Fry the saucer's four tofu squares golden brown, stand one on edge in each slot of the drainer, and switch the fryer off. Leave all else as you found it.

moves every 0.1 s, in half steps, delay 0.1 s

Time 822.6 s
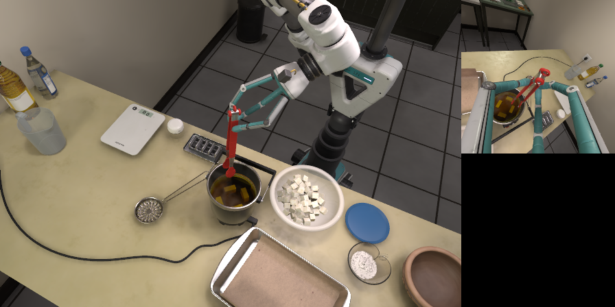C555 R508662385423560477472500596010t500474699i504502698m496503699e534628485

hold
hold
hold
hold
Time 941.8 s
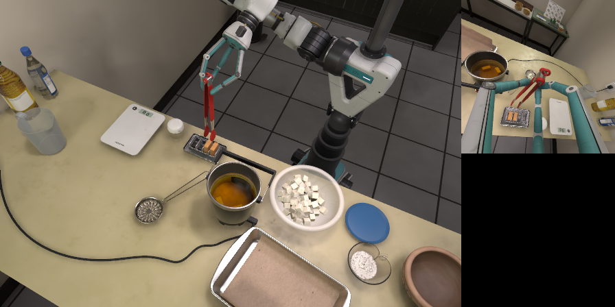C555 R490672425444558441427500569010t500475698i504502699m496502700e505661546

R552424404499540501500e541370362
R554442395499538501500e551384357
R555464385499534501500e558404350
R558482377499532501500e563424344
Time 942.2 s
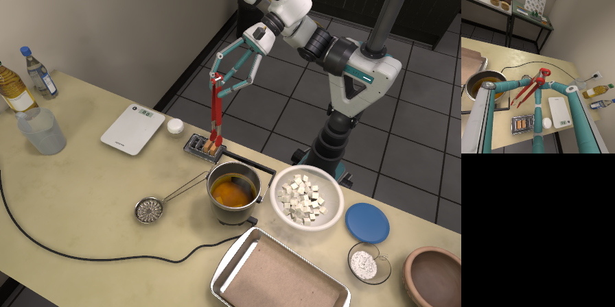C555 R498661409432558455445500584010t500475698i504502699m496502700e514639520

R557496371499530501500
R559500370499530501500
R558502374499528501500
R555502383499526501500
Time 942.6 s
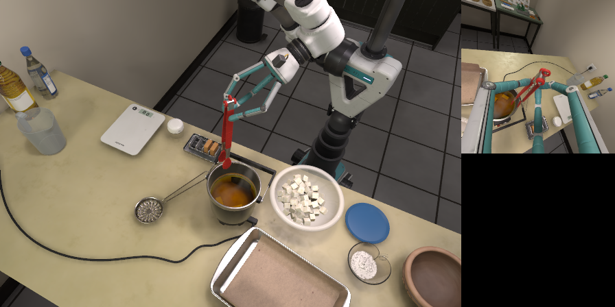C555 R507661387425558469462500592010t500475698i504502699m496502700e528631491

R546502399499522501500
R538502419499518501500
R528500442499512501500
R521500462499508501500
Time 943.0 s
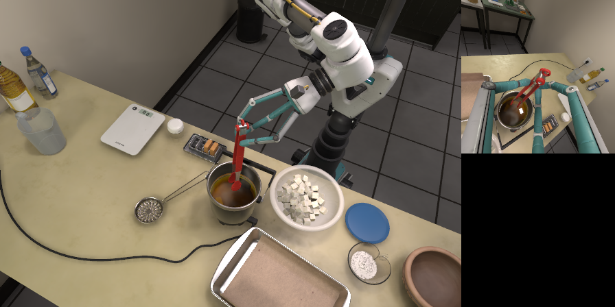C555 R513662372421558478473499596010t500475698i504502699m496502700e540631471

R512498481
hold
hold
hold
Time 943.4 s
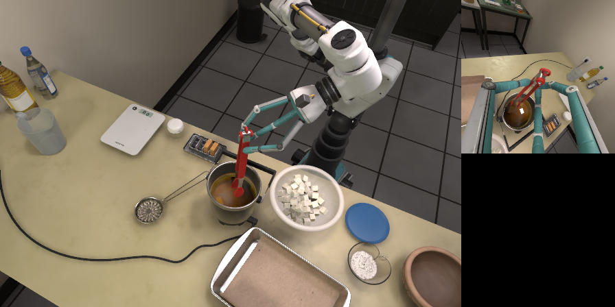C555 R514662369421558480475500597010t500475698i504502699m496502700e542632468

hold
hold
hold
hold
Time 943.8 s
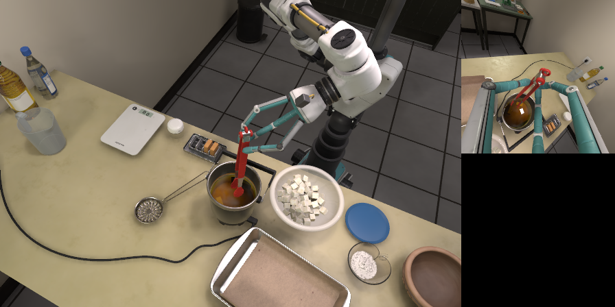C555 R514662369421557479475500597010t500475698i504502699m496502700e542632468

hold
hold
Rt500511498m517490492
Ri486492494m516491492
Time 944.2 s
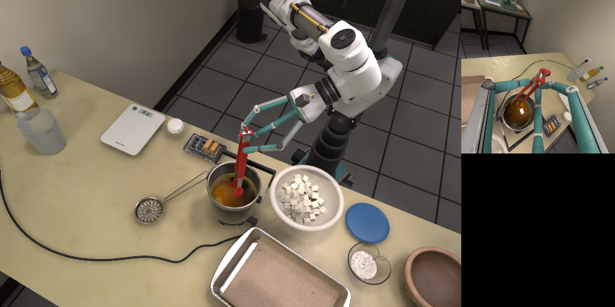C555 R514662369421557479475500597010t500474699i504502699m496502700e542632468

hold
hold
hold
Rt500511497i487493494m515491493
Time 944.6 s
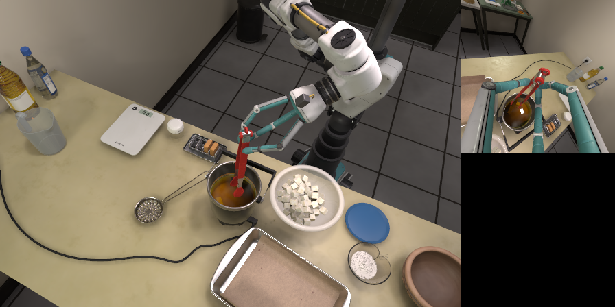C555 R514662369421557479475500597011t500474699i504502699m496502700e542632468

hold
hold
R504502498
R503508497
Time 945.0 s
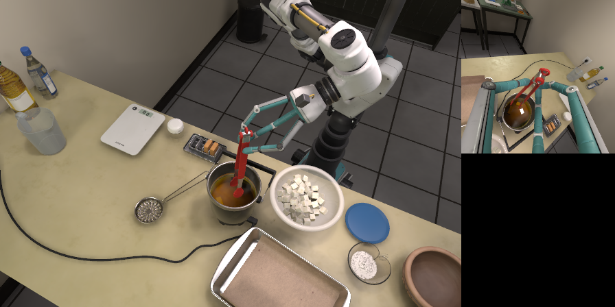C555 R514662369421557479475500597011t500473699i504502699m496503700e542632468

R503522497
R501534496499502501500
R501550496
R501562493
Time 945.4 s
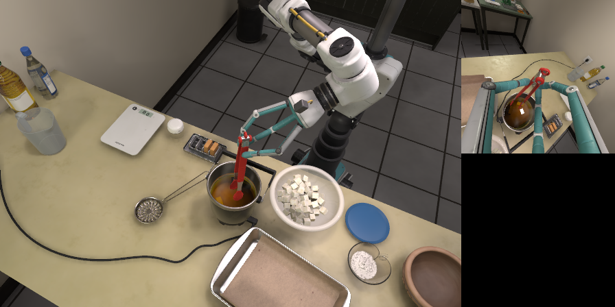C555 R514668369420557480475500597011t500473699i504502699m496503700e541633467

R503572494
R503574497e484520488
R503570500
R504562501
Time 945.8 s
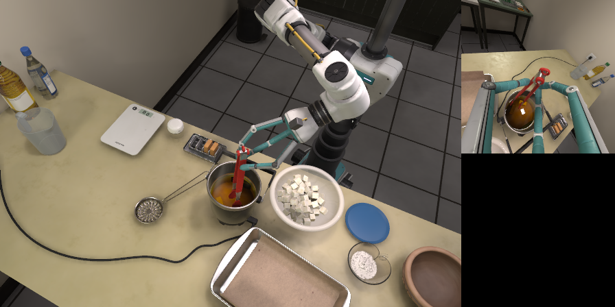C555 R514681368420557480476500597011t500473699i504502699m496503700e538636465

R504552501
R503542500
R503530500
R504518501
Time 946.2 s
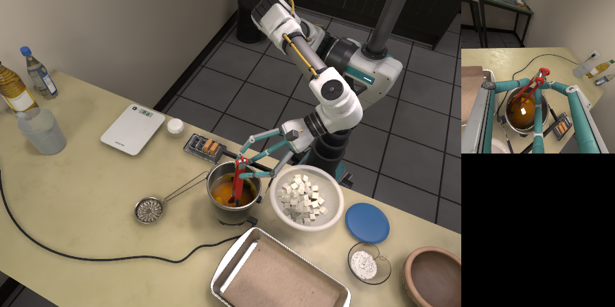C555 R513689368420557480475500597011t500473699i504502699m496503700e536639464

R504512501
R504506501
hold
hold
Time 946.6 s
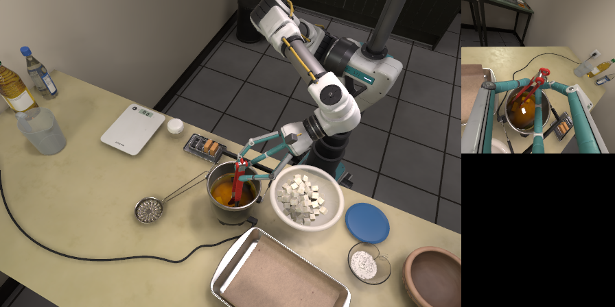C555 R514691368420557480475500597011t500473699i504502699m496503700e536640464

hold
Rt500514496i483490492m519489490
Rt500523493i473485485m529483483
Rt500528491i467481481m535479479
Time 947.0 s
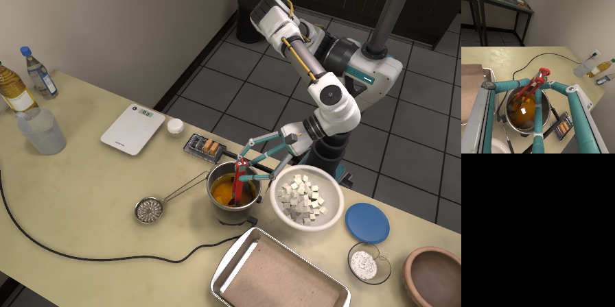C555 R514691368420557480475500597009t500476698i504501699m497502700e536640464

Ri467482480
R503494500m535480479
R503490500t500526491
R504476501
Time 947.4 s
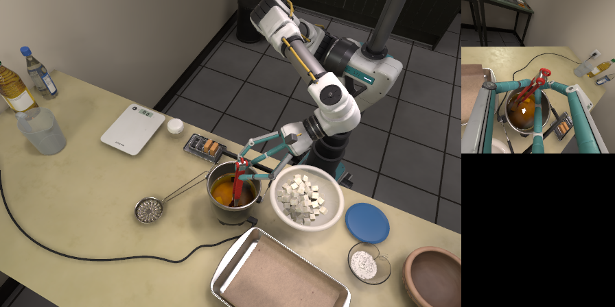C555 R513691368420557480475500597008t500476698i503501698m497501699e536640464

R504462501
R504442501
R504426501
R504410501
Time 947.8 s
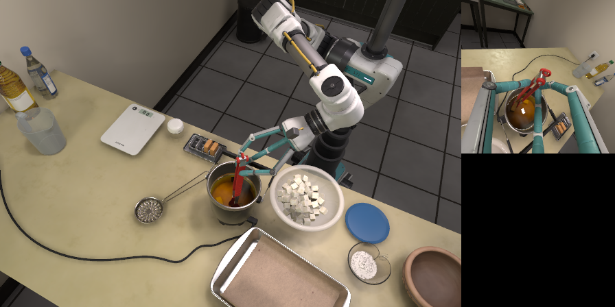C555 R513683368420557480475500597008t500477698i503501698m497502700e537637465

R504398501
R504392501
R504394501
R504408501500500503500
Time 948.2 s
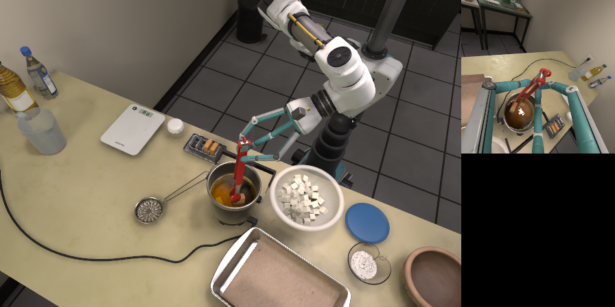C555 R513666368421557480476500597008t500477698i503501698m497502700e542633466

R506424500
R506446500
R504462501
R504478501
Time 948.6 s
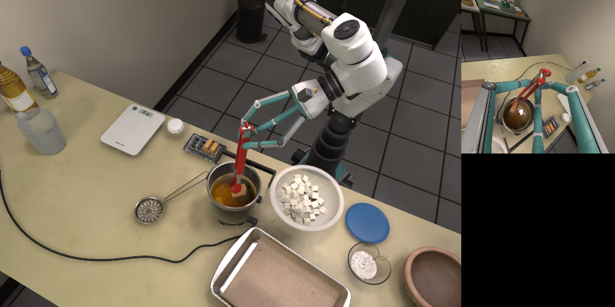C555 R514655368420557480475500597008t500477698i503501698m497502700e546630466

hold
hold
hold
hold
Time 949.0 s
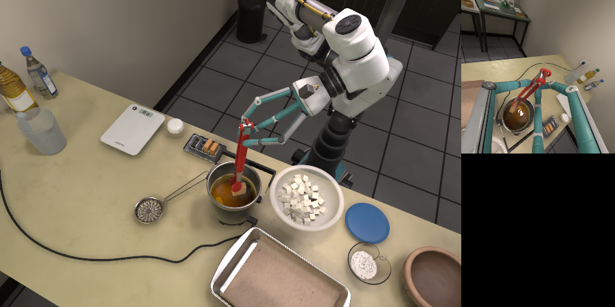C555 R514654368420556480475500597008t500477698i503501698m497502700e546630466

hold
R500498508500498500500
R494498519500494500500
R486496536499488499500
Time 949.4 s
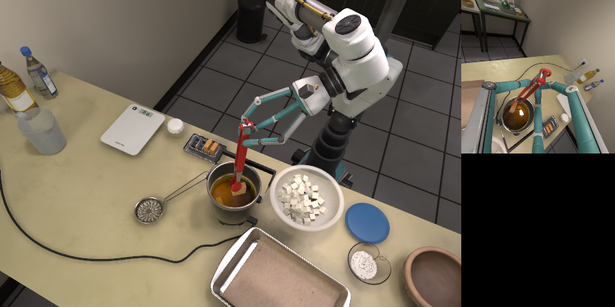C555 R513654369420556479474500597008t500477698i503501698m497502700e545630468

R477496555499480499500
R467496575499472499500
R458496594500466500500
R451498607500462500500e400524655
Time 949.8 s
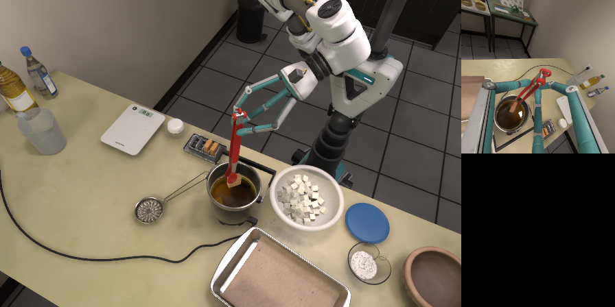C555 R508654379424556467460500592008t500477698i503501698m497502700e531630485

R449500613500458500500e403540666
R449504616500458500500
R449512616501460499500
R449524613501464499500
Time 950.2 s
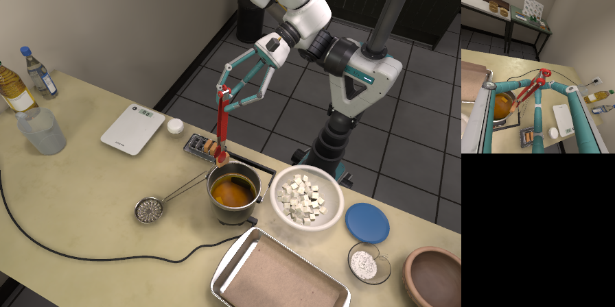C555 R498655398435556449439500579008t500477698i503501698m497502700e515638514

R450536609501468499500
R451546607500470500500
R453554606500474500500
R453560606500474500500e477626633
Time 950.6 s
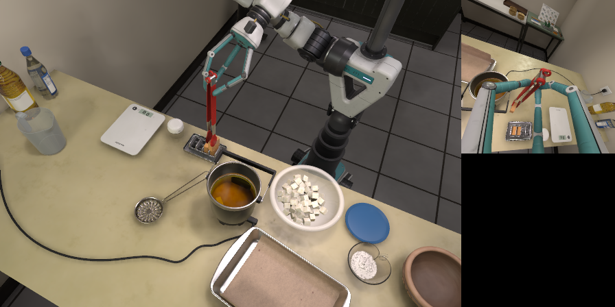C555 R490663416445556438425501566008t500477698i503501698m497502700e506657539

R453564603500476500500e492624625
R457568596501478499500
R463570585501480499500
R469570569500484500500
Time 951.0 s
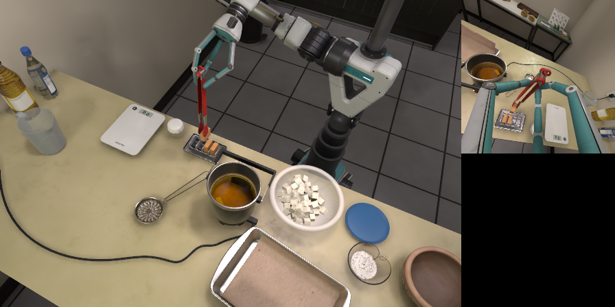C555 R482675433455556431417501556007t500477698i503501698m497502700e505677558

R477568552500488500500
R488560535500492500500
R495552520
R500538508
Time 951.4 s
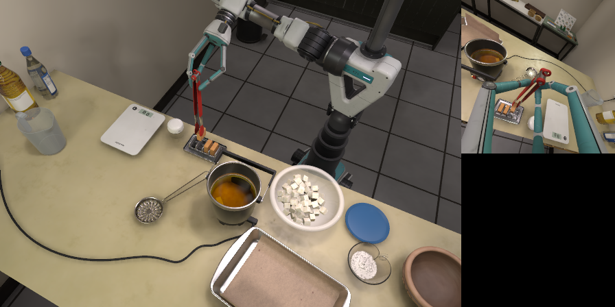C555 R478686440459556428414501550007t500477698i503501698m497502700e507690568

R503524503
R503510500
hold
hold
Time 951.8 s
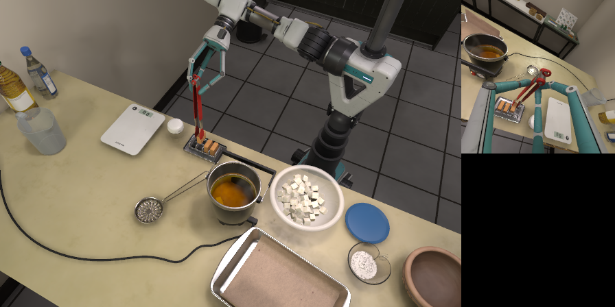C555 R478690440459556428414501550007t500477698i503501698m497502700e508692569

hold
hold
R506500500500498500500
R506504500
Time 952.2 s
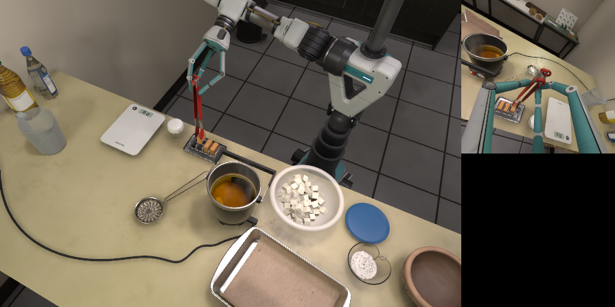C555 R478690440459557428414501550007t500477698i503501698m497502700e508692569

R504512501
R504516501500498500500
R504524501
R504528501500498500500
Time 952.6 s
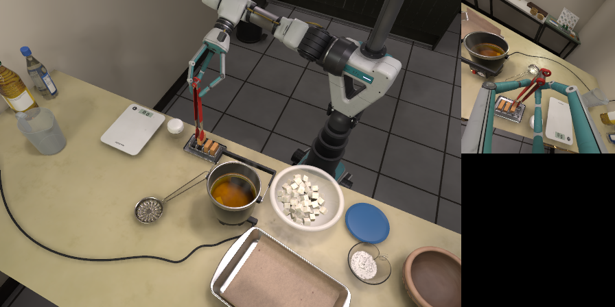C555 R478693440460557428413501549007t500477698i503501698m497502700e509694570

R504530501
R504530501
R504524501
R504516501
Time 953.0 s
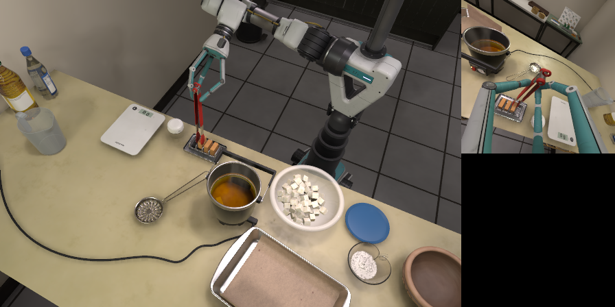C555 R478699440460557428413501549007t500477698i503501698m497502700e510696572

R504510501
R506506500
hold
hold
